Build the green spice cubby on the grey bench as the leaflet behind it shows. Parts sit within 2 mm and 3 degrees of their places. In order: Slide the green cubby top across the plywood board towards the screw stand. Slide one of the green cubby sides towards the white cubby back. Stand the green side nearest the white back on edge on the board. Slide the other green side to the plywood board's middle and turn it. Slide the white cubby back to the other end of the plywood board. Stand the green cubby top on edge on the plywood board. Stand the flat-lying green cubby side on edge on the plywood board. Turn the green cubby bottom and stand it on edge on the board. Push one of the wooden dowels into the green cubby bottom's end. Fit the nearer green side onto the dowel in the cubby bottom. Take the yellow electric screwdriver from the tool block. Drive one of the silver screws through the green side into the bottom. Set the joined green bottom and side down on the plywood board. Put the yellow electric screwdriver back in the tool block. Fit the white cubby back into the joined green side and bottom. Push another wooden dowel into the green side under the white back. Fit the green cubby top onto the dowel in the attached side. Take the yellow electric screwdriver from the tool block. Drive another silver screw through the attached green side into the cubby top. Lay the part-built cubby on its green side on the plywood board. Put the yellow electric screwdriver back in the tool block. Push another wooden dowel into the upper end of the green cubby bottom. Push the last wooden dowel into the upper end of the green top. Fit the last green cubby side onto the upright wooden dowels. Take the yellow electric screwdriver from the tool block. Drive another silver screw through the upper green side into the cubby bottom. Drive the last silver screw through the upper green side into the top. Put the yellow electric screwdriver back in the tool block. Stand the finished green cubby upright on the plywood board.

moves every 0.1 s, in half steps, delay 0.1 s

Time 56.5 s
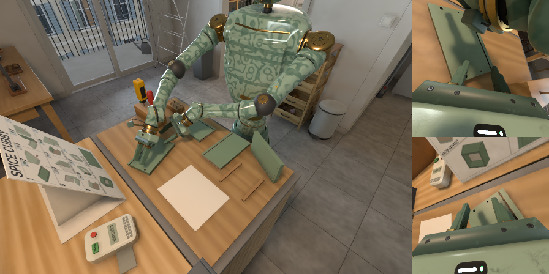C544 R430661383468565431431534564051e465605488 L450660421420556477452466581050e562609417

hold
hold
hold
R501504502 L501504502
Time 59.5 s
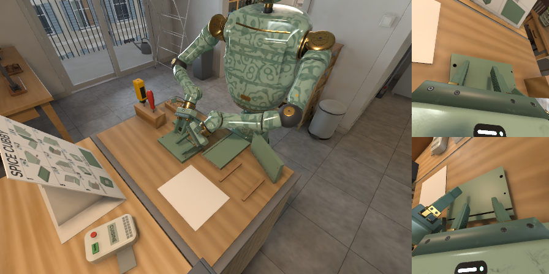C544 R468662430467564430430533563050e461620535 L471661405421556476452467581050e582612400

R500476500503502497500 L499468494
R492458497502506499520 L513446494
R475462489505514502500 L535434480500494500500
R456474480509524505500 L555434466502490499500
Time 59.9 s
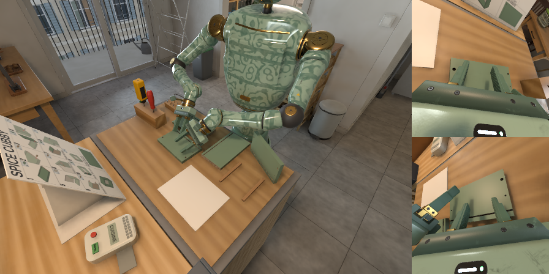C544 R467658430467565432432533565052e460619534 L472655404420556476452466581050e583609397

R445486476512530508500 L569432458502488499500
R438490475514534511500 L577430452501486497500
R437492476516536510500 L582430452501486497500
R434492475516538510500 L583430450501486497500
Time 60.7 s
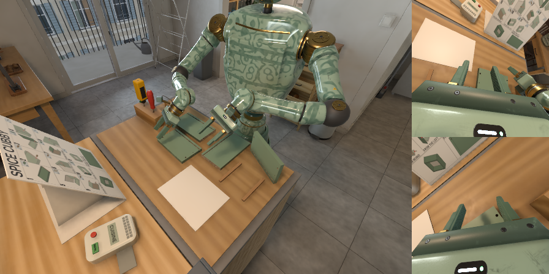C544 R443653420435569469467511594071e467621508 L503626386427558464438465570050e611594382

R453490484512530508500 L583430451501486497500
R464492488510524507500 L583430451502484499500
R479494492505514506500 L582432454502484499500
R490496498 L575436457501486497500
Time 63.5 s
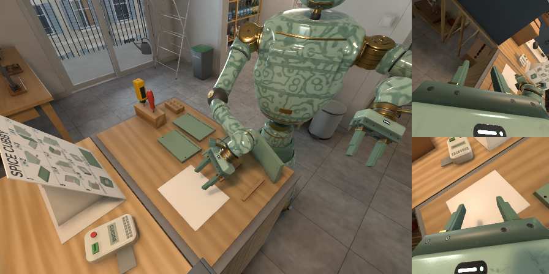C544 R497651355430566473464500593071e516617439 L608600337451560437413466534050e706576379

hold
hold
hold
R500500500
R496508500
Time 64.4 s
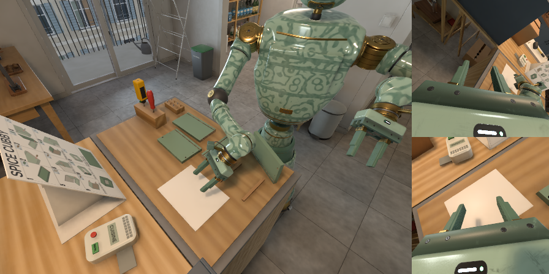C544 R495655354430566473464500593071e516616438 L608600337451560437413466534050e706576379

R472550491501500497500
R481544493
R491534495
R497522499
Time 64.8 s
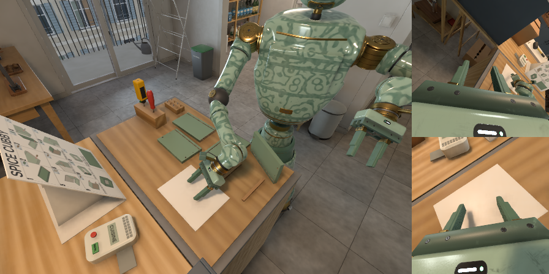C544 R489665352431567474464500593071e517615436 L608600336452560437413466534050e706576379

R500514500
R501508502
hold
hold
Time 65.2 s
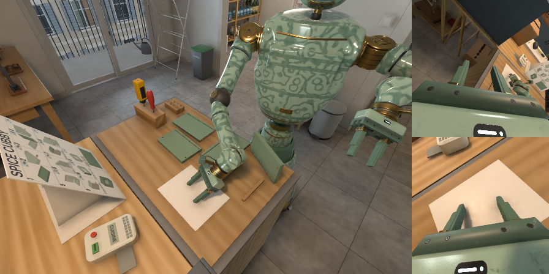C544 R489669352431567473464500593071e518615436 L608600337451560437413466534050e706576379

hold
R498506501
R498508501
R497510499
R496510500
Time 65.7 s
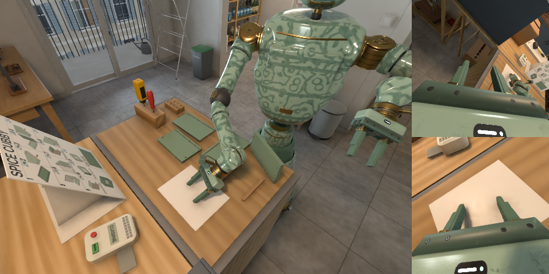C544 R489669351430566473464500593071e518615436 L608600337451560437413466534050e706576379

R490510498
R481510491
R472506491
R465502496
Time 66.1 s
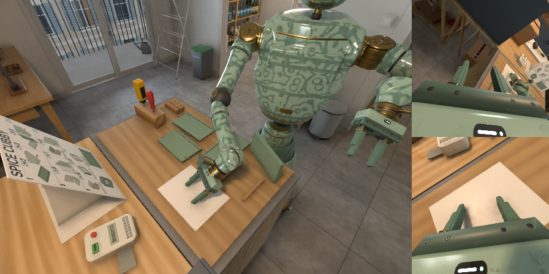C544 R486669350430566473464500593071e519614434 L608600337451560437413466534050e706576379

R457498511
R450494531
R443494550
R436498557
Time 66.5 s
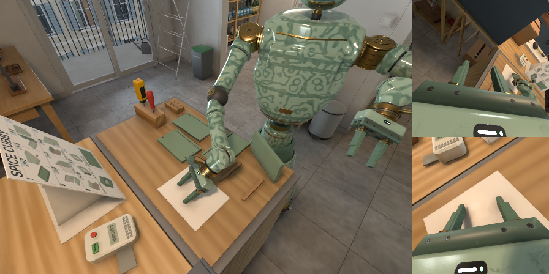C544 R478668352431567473464500593071e514613437 L608601336451560437413466534050e706576379

R430504560
R429506561
R431506562
R430508564500502500500
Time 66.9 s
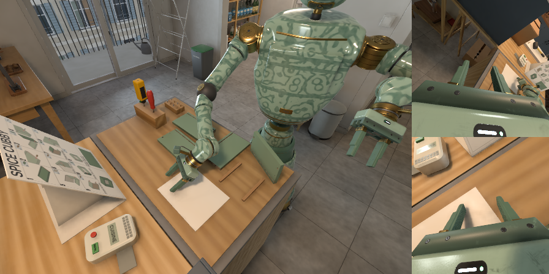C544 R464668364431567473464500593071e502614449 L608600336451560437413466534050e707576379

R432510564
R432510564
R435504569
R441500573
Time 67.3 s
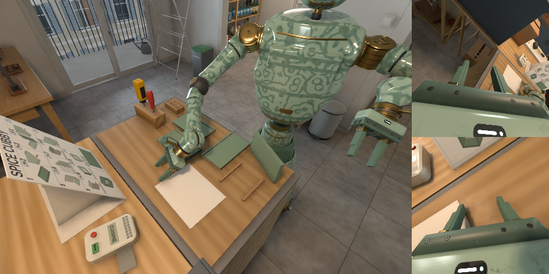C544 R450669377431566472464501593071e493613461 L609600336451560437413466534050e707576379

R441496575
R443494568
R439498565
R434502563
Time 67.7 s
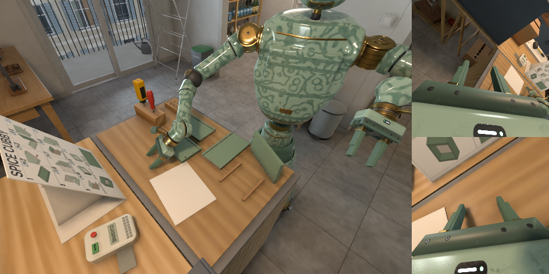C544 R438668392430567473464500593071e486609474 L608600337451560437413466534050e706576379

R432504564
R432504564
R432506564
R430506564
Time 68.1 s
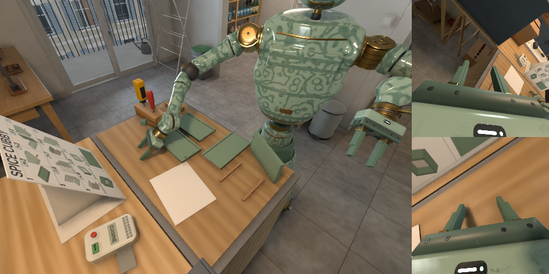C544 R424668405430567473464500593070e482604483 L608600337451560437413466534050e706576379

R428508563
R501502497
R500500500500500500500
hold
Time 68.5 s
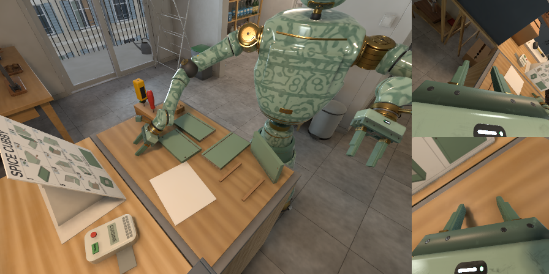C544 R418668410430567474465500593071e481602486 L608600337451560437413466534050e706576379

hold
hold
R502492499
R502482499
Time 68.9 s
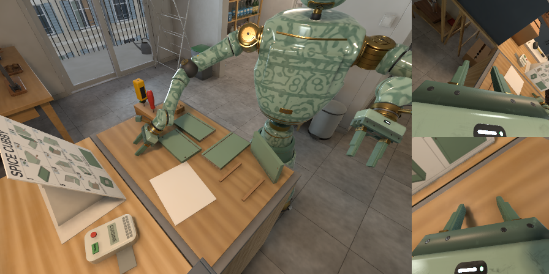C544 R418668410430567474465500594071e481602486 L608600337451560437413466534050e706576379

R505466498
R515456489497502499500
R536460473495504498500
R558470454493506499500
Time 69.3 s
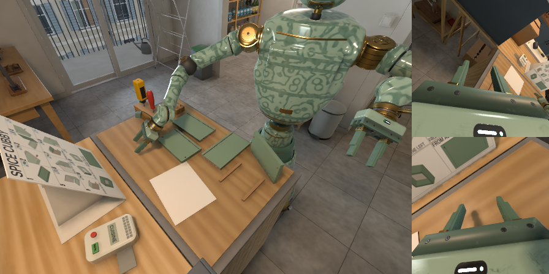C544 R421661409430566473465501594071e480600487 L608600337451560437413466534050e706576379

R576478440488508499500
R585482431488510499500
R591484428488510499500
R591484428488510499500
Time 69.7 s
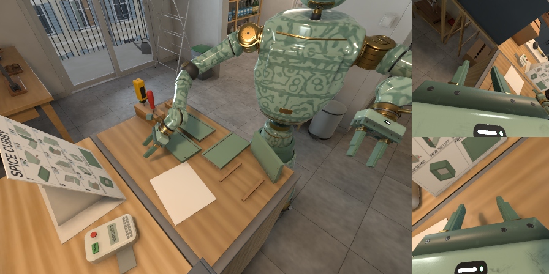C544 R437657395429565473471509595071e482604481 L608600337452560437413466534050e706576379

R591484428486510498500
R591484428486510498480
R590484431488510499500
R590484431488510499500
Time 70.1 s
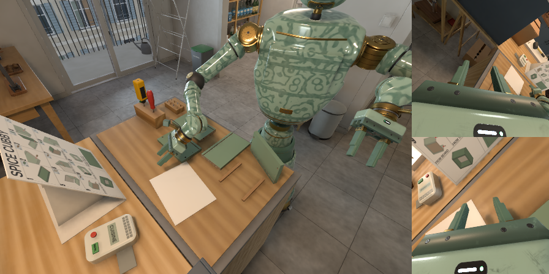C544 R456654380428564472479518596051e489611469 L608600337452560437413466534050e706576379

R588486432488508499500
R583486436488508499500
R562488452491506500500
R539492469496504500500
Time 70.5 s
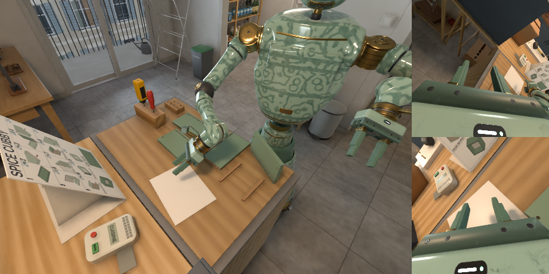C544 R474651366427563472485526595051e501617454 L608600336452560437413466534050e706576379

R518496485497502499500
R507498497
hold
hold
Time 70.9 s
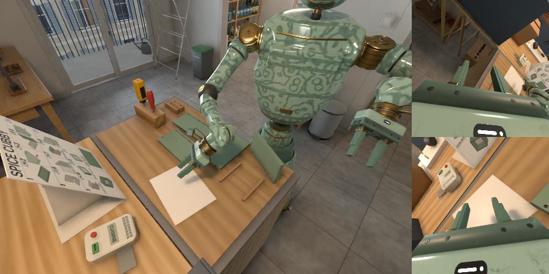C544 R477651363427562472487528595051e505617450 L608600336451560437413466534050e706576379

R496506500
R488516497
R480528496
R475538494
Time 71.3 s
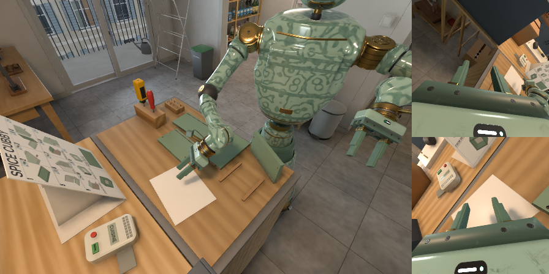C544 R476653363427562472487528595051e505617450 L608600337451560437413466534050e706576379

R473544493
R475544494
R482538495
R492532497500498500500
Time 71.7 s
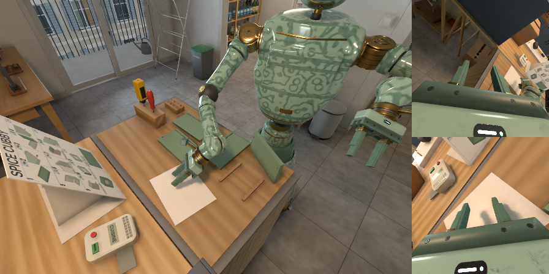C544 R470662362427562472487528595051e505617448 L608600336452560437413466534050e706576379

R497522499
R501514502
R501506502
hold
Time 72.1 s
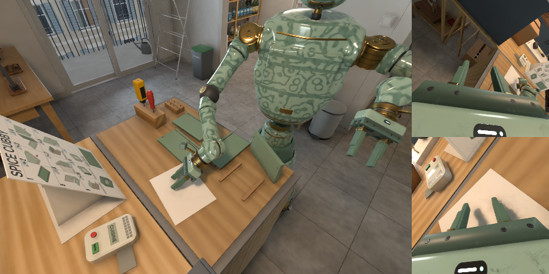C544 R469666361427562471486527595050e507617447 L608600337451560437413466534050e706576379

hold
R500504500
hold
R501506502
R498508501
R494508496
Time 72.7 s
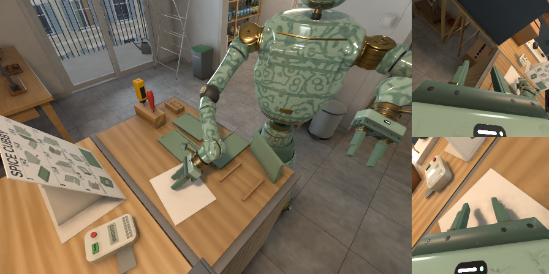C544 R469666361427562471486527595050e507617447 L608600337451560437413466534050e706576379

R489508490
R483508481
R477508478
R477508478
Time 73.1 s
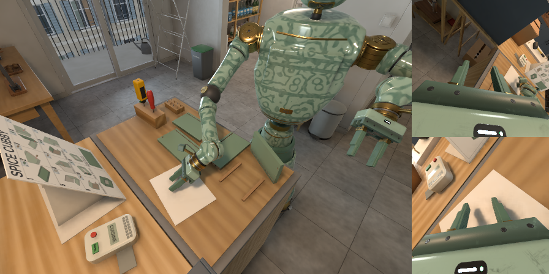C544 R467666359427562472486527595050e508615444 L609600337451560437413466534050e706576379

R480508480
R485508487
R490508493
R497508497
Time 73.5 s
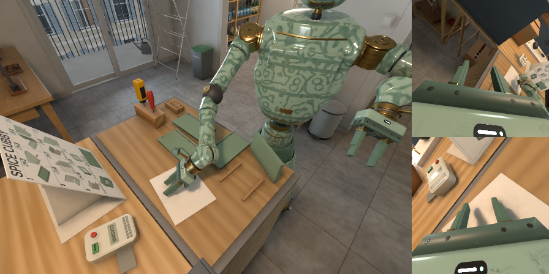C544 R463667355427562472486527595050e510612439 L609600337451560437413466534050e706576379

R497508499
hold
hold
hold
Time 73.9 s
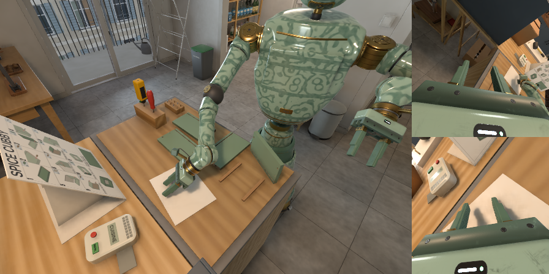C544 R462667354427562472486527595050e511611438 L608600337451560437413466534050e706576379

R501506502
R501506497499498498500
R502504490499492498500
R507504477499484498500
R511504466499476498500
R515504460499470498500
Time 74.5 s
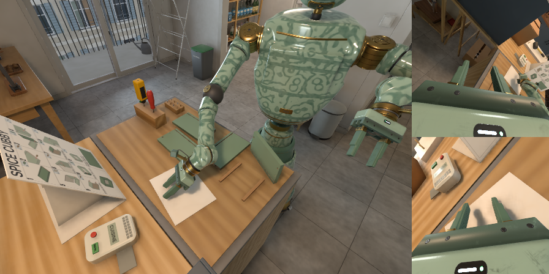C544 R463667350429562466478527594050e511611438 L608600337451560437413466534050e706576379

R513504461499470498500
R509504472499478498500
R506504484499486498500
R504504494
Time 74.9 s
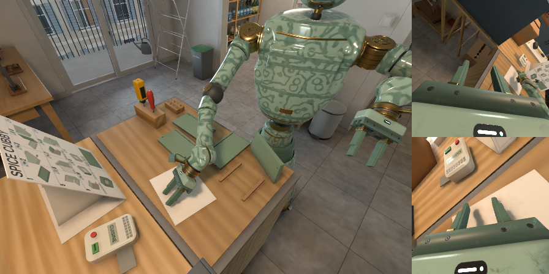C544 R466667343437562454462527588050e510609436 L608600337451560437413466534050e706576379

hold
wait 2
R500506500
R500510500
R501514502
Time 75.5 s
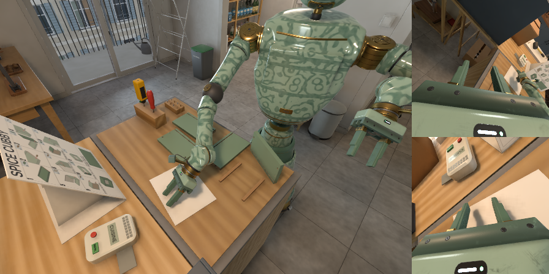C544 R466666343438562452460527588050e510609436 L608600337451560437413466534050e706576379

R499516503
R501518502
R504518498501494497500
R507518492501488497500
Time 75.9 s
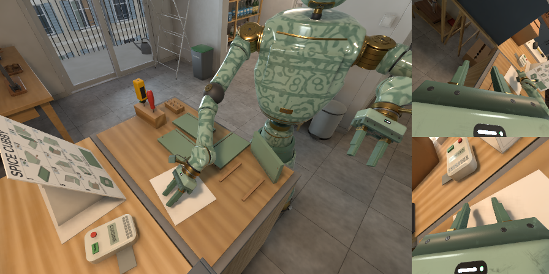C544 R466667343437561452460527588050e511609435 L609600337451560437413466534050e706576379

R512518488500482496500
R517518484500478496500
R513518485500478496500
R510518489499482494500
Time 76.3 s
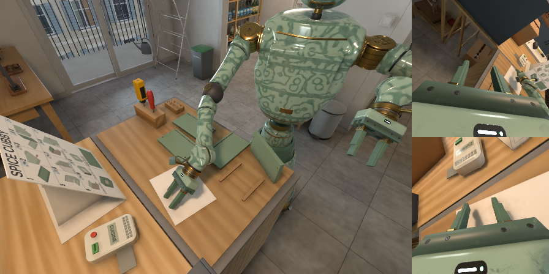C544 R468667340443561445449526582050e510609436 L609600337451560437413466534050e706576379

R506518495499490494500
hold
hold
hold
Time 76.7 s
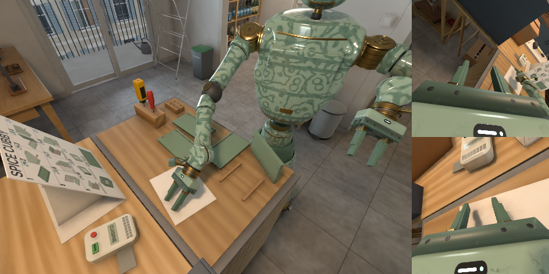C544 R470667338448561440443527578050e509608437 L609600337451560437413466534050e706576379

R501512502
R502502504
R501486508503500497500e477492513
R505472515504502498520
R519466537510504502500
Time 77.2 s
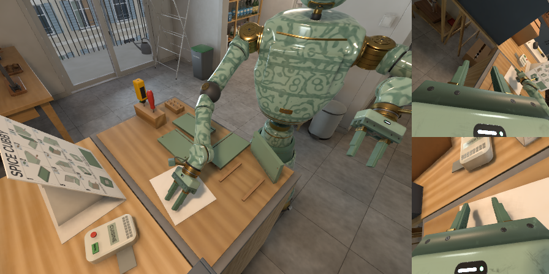C544 R470666338448562441443526578051e507608438 L608601336451560437413466534050e706576379

R532474562516506506500
R541480587522510510500
R545488596527512512500
R541492587525510511500
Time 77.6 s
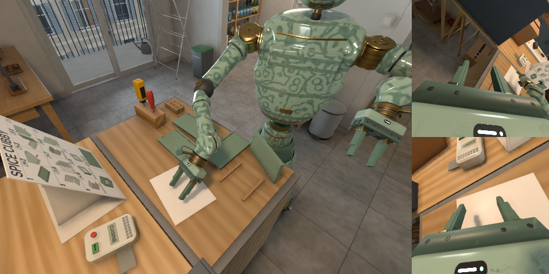C544 R476660350443566450446516583070e499609447 L608600337451560437413466534050e707576379

R532492567519508509500
R518496540511506506500
R507500516
hold
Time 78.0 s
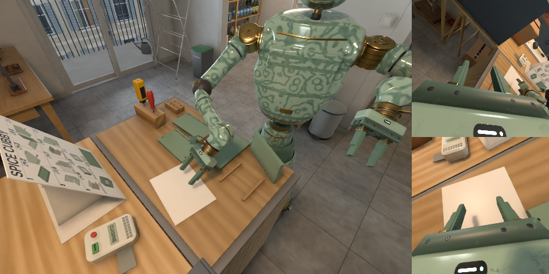C544 R483658364437568463450501586070e498613453 L608600337451560437413466534050e706576379

hold
hold
R498504501
R495510498502500499500
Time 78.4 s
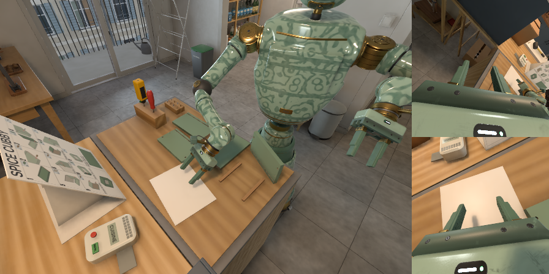C544 R483659365436568463450500587070e498613453 L608600337451560437413466534050e706576379

R491520495
R490528492
R490532493
R492530497
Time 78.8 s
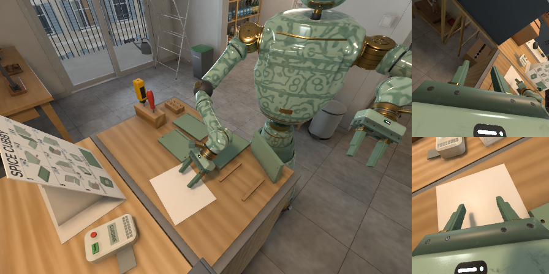C544 R481664363437568464450500587070e499613452 L608600337451560437413466534050e706576379

R496526500
R498520501
R500514500
R500510500
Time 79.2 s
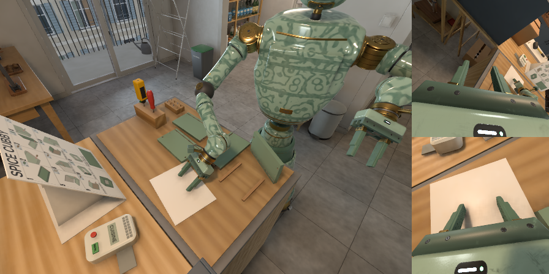C544 R480668363436568464450500587071e501614451 L608600337451560437413466534050e706576379

R497510497
R492510493
R486510489
R483510488
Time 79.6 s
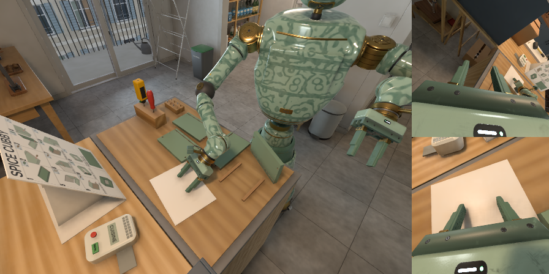C544 R479668361436568464450500587070e501614450 L608600337451560437413466534050e706576379

R487510491
R493510494
hold
R498510501
